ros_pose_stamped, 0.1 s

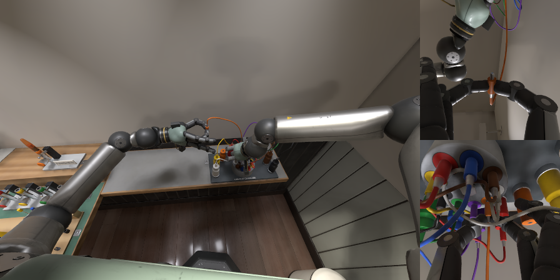R 587 -96 949, 53 10 -84, -18 98 0, 2, tips 0 -13 146, 23 44 147, 0 7 146, -23 46 147. L 537 46 1146, 24 -97 4, 97 24 4, 4, tips 0 14 128, 23 -88 141, 0 -8 129, -23 -78 145. Base. Camera 134 8 1511, 69 6 -72, 8 -100 0
right_pose: {position: {x: 0.5874, y: -0.0962, z: 0.9493}, orientation: {x: -0.086, y: 0.956, z: 0.026, w: 0.280}}
right_gripper: {position: 0.0016}
right_thumb: {thumb_x: 0.0000, thumb_y: -0.0126, thumb_z: 0.1457}
right_index: {index_x: 0.0230, index_y: 0.0443, index_z: 0.1465}
right_middle: {middle_x: 0.0000, middle_y: 0.0067, middle_z: 0.1462}
right_ring: {ring_x: -0.0230, ring_y: 0.0463, ring_z: 0.1465}
left_pose: {position: {x: 0.5371, y: 0.0456, z: 1.1458}, orientation: {x: 0.438, y: 0.536, z: -0.434, w: 0.576}}
left_gripper: {position: 0.0040}
left_thumb: {thumb_x: 0.0000, thumb_y: 0.0136, thumb_z: 0.1280}
left_index: {index_x: 0.0230, index_y: -0.0876, index_z: 0.1410}
left_middle: {middle_x: 0.0000, middle_y: -0.0081, middle_z: 0.1295}
left_ring: {ring_x: -0.0230, ring_y: -0.0777, ring_z: 0.1448}
base: {forward: 0.0000, left: 0.0000, turn_left: 0.000}

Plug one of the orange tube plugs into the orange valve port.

right_pose: {position: {x: 0.5857, y: -0.0970, z: 0.9432}, orientation: {x: -0.087, y: 0.957, z: 0.025, w: 0.276}}
right_gripper: {position: 0.0000}
right_thumb: {thumb_x: 0.0000, thumb_y: -0.0042, thumb_z: 0.1426}
right_index: {index_x: 0.0230, index_y: 0.0443, index_z: 0.1466}
right_middle: {middle_x: 0.0000, middle_y: -0.0075, middle_z: 0.1394}
right_ring: {ring_x: -0.0230, ring_y: 0.0460, ring_z: 0.1465}
left_pose: {position: {x: 0.5375, y: 0.0455, z: 1.1458}, orientation: {x: 0.438, y: 0.536, z: -0.434, w: 0.576}}
left_gripper: {position: 0.0000}
left_thumb: {thumb_x: 0.0000, thumb_y: -0.0014, thumb_z: 0.1193}
left_index: {index_x: 0.0230, index_y: -0.0891, index_z: 0.1403}
left_middle: {middle_x: 0.0000, middle_y: 0.0179, middle_z: 0.1064}
left_ring: {ring_x: -0.0230, ring_y: -0.0785, ring_z: 0.1448}
